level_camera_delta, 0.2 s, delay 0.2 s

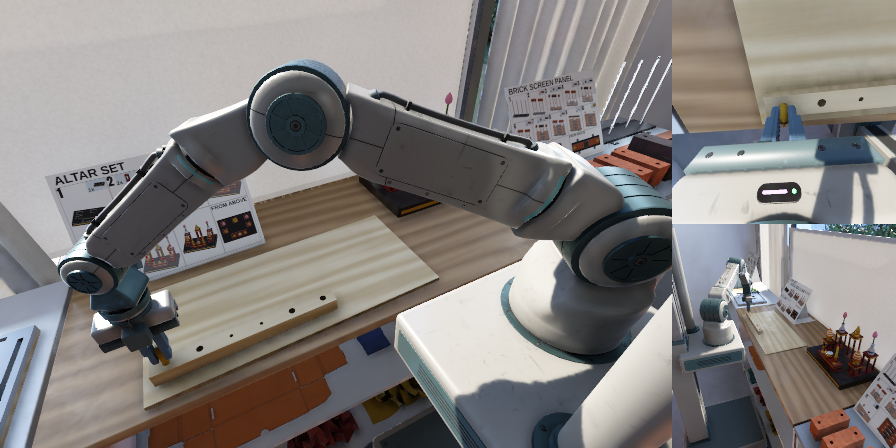R -343 518 332, 0 100 0, 91 0 42, 11. Base. Camera 587, -4 60 80, 100 6 0

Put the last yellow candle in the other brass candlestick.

R500475500500500500498 B500500500
